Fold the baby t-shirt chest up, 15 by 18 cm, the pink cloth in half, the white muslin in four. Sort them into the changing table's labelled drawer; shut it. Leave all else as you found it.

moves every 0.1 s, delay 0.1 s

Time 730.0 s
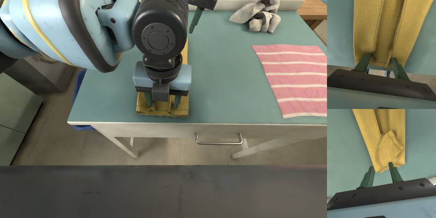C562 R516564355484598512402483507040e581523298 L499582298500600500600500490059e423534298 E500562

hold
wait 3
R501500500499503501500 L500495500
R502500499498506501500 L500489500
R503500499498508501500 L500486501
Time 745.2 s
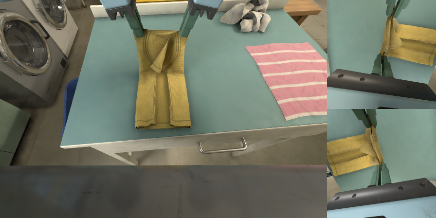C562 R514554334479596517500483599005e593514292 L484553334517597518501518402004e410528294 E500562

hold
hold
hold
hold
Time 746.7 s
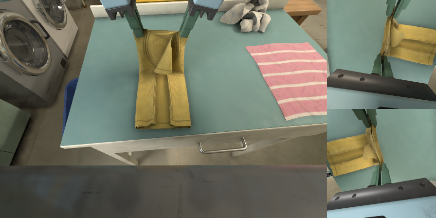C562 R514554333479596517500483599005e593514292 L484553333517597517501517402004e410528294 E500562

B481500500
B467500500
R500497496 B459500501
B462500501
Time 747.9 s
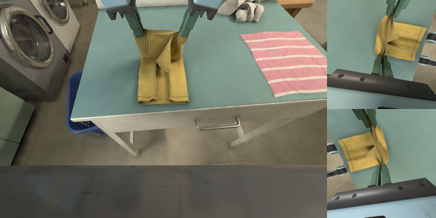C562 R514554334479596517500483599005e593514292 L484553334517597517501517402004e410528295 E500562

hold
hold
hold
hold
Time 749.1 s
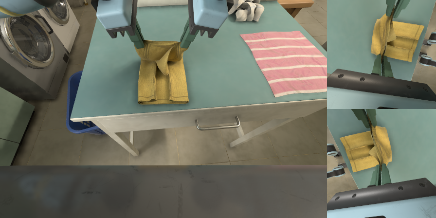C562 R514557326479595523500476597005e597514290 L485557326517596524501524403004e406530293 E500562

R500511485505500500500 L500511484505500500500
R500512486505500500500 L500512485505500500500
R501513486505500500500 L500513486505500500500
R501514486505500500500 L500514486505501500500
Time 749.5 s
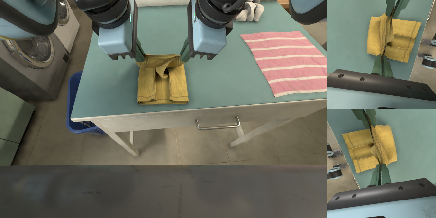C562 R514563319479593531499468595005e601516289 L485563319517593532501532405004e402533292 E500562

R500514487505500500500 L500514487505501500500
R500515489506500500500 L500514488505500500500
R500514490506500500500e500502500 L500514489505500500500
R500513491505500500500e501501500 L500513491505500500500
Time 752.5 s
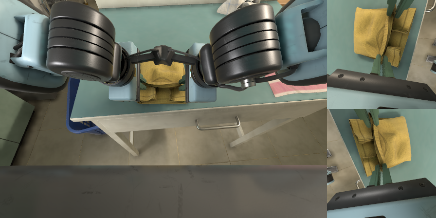C562 R514578310479588542499456590008e602521290 L485577311517589543500543410007e400540291 E500562

R500501495492500500508 L500502494492500500508
R500501495492500500500 L500501494492500500500
R500501494493500500500 L500501494493500500500
R500501494494500500500 L500501493495500500500
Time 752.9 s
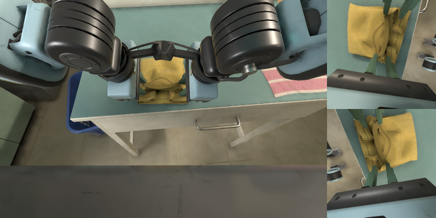C562 R514578307479592532499467594024e602522290 L485578309517593532500533406023e400541291 E500562

R500500494496500500500 L500501493496500500500
R500500493498500500500 L500500492497500500500
R500501493498500500500e499496499 L500500492498500500500
R500501492498500500500 L500500491498500500500
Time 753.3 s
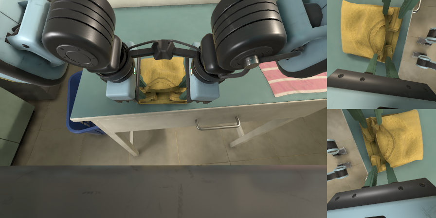C562 R514578305479594526499473596024e602522290 L485578306517595526500527404023e400541291 E500562

R500500492498500500500 L500501491498500500503
R500500493497500500500 L500501491497500500503
R500500493497500500503 L500500491497500500500
R500500494498500500500 L500500492498500500500
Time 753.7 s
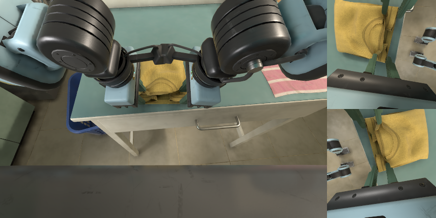C562 R514579301479595523499477597024e602521290 L485578302517596523500523403026e400541291 E500562

R500499494497500500500 L500499493498500500500
R500496493497500500500 L500496493497500500500
R500492493497500500500 L500493493496500500503
R500488494497500500500 L500489494496500500500
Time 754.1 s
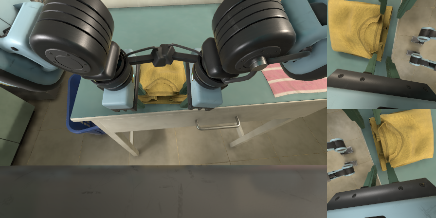C562 R514578299479596519499481598027e602521290 L485578298518597519500520402026e400541291 E500562

R500486496496500500503 L500487496497500501500
R501487497496500500500 L500487497497500501500
R501487499496500499500 L498488498496500501500
R504488501496500498500 L495489501496500502500
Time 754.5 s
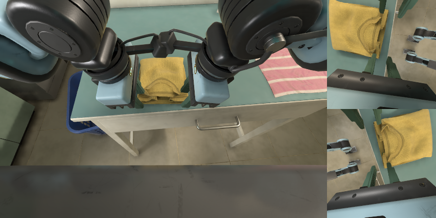C562 R515572296479597513499487599030e602518289 L485572296517598514500514401029e401538291 E500562

R506488504496500497503 L493489504496499502504
R510488507496500497500 L491489507496499503500
R512488509496500497500 L488488510496500503500e494489497
R515489511496501497500 L486488512496500502500e493491496
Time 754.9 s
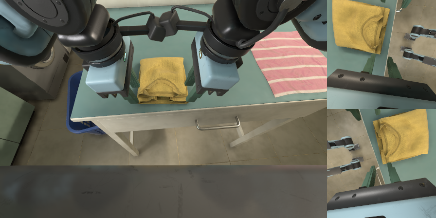C562 R518566299484598507499493600033e603516288 L481567298513599508501508400033e400534291 E500562

R517488513496501496503 L484488514496500503500
R518488516496500496500e505494495 L483488517496500503500e494491496
R518489517497500497500 L483489517496500503503e492482494
R511493511 L489493510
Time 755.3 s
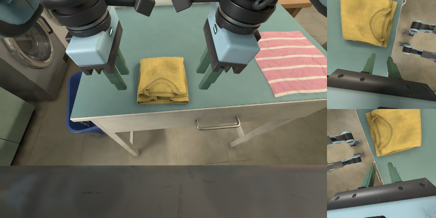C562 R524562304488599502499498600036e605515286 L475562304510599502500502400033e398531289 E500562

hold
R500500500
hold
hold
R500500500499500500500
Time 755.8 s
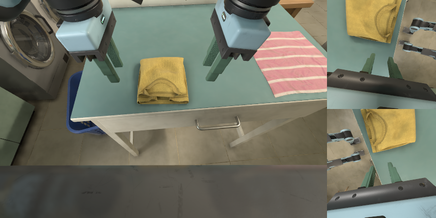C562 R527560307489599500499500600036e606514285 L472560306509600500500500400036e397528288 E500562

hold
hold
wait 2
B501498500
B501495501
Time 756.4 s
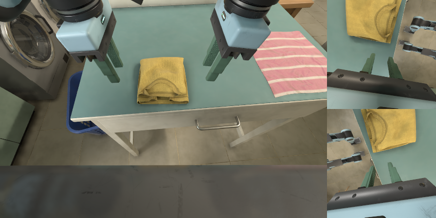C562 R527560307489599500499500600036e606514286 L472560306509600500500500400036e397528288 E500562

B501491501
B501489501
B501487501
B501484501
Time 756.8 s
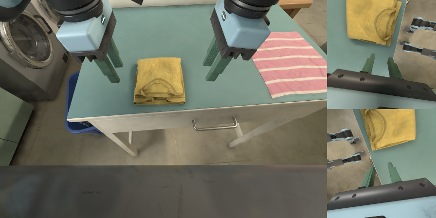C562 R527560307490599500499500600036e606514286 L472560306509600500500500400036e397528288 E500562

B502481502
B502479502
B503477502
B503475503
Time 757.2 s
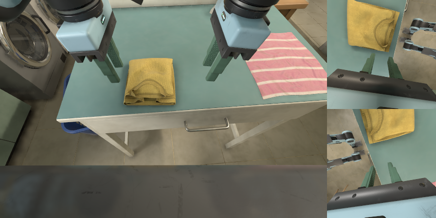C562 R527560307490599500499500600036e607514286 L472560306509600500500500400036e398528288 E500562

B503473503
B503471503
B503469503
B503467503
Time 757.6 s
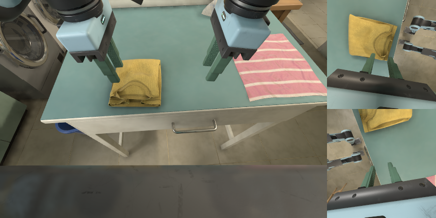C562 R527560307490599500499500600036e606514286 L472560306509600500500500400036e397528288 E500562

B503466503
B504465503
B504463504
B504462504
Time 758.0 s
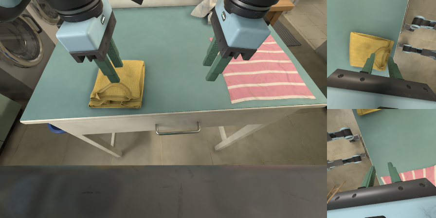C562 R527560307490599500499500600036e608515286 L472560306509600500500500400036e399528288 E500562

B504462504
B504461504
B504461504
B504461504
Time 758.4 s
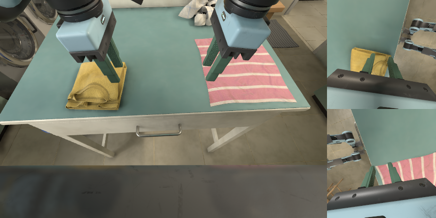C562 R527560307490599500499500600036e606514286 L472560306509600500500500400036e397528288 E500562

B504461503
B504461503
B505461504
B505462504
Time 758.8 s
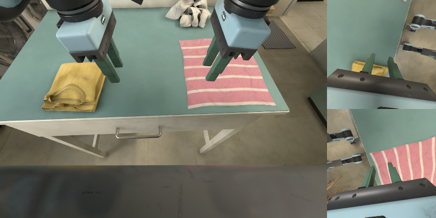C562 R527560307490599500499500600036e608514286 L472560306509600500500500400036e399528289 E500562

B504463504
B503464504
B503464504
B504465503
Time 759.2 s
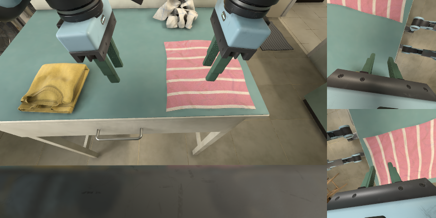C562 R527560307490599500499500600036e608514286 L472560306509600500500500400036e399528288 E500562

L500500501 B504467503
B503469503
B503471503
B503473502
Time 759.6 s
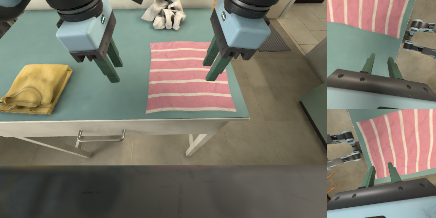C562 R527560307489599499499500600036e607514286 L472560306509600500500500400036e398528288 E500562

B503475502
B502477502
B502479503
B502481502
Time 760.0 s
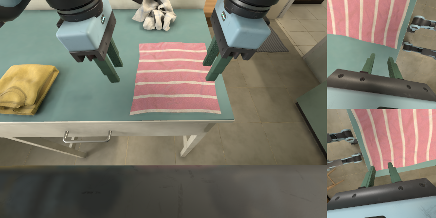C562 R527560307489599499499500600036e607514286 L472560306509600500500500400036e398528288 E500562

B502484501
B501487501
B501489501
B501492501
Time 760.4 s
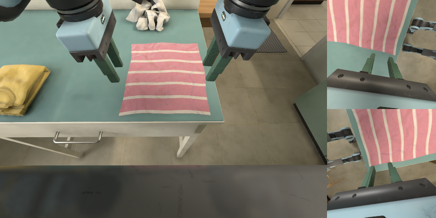C562 R527560307489599499499500600036e606514285 L472560306508600500500500400036e396528288 E500562

B501494501
hold
hold
hold
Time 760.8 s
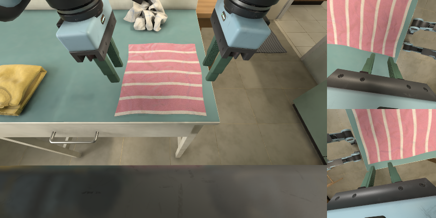C562 R527560307489599499499500600036e606514285 L472560306509600500500500400036e396528288 E500562

R499500511 L500500510
R499501522 L500501521
R499502528499500499500 L500502528
R498502531 L499502531500500501500
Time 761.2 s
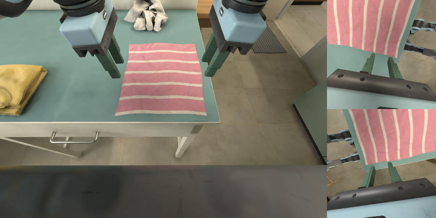C562 R527560311489599499499500600036e604515287 L472560311509600500500500400036e398529289 E500562

R497502533500500499500 L500502532
R498503534 L500503533500500501500
R498505535500500499500 L500505534499500501500
R498506535e481501509 L499506535e514499506
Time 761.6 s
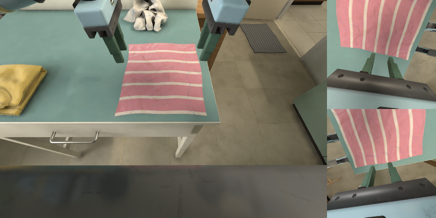C562 R526562327491600498499502600036e596518292 L472562326507600499500499400036e405530293 E500562

R498507534500500499500 L499508534e515497506
R499508533500500499500 L500508533500500501500
R499510532500500499500 L500509531
R499512530500500499500 L500511530
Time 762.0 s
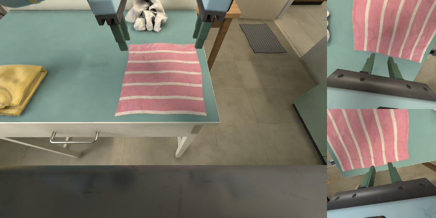C562 R525564340493600497499503600036e589519295 L472565339507600497500497400036e410529295 E500562

R499511527500501499500 L499511528
R499512525500501499500 L500512525500500501500
R499512522500500499500 L500512522
R499514519 L500514519
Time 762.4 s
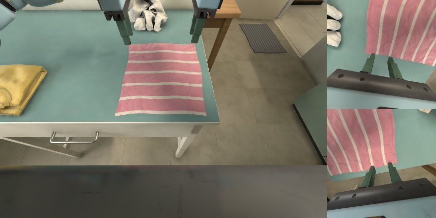C562 R525570353494600496500504600036e579522298 L471569352506600497500497400036e419531297 E500562

R499517516 L499516516
R500520514 L500519513
R500521511 L500520511
R500519509 L500518509
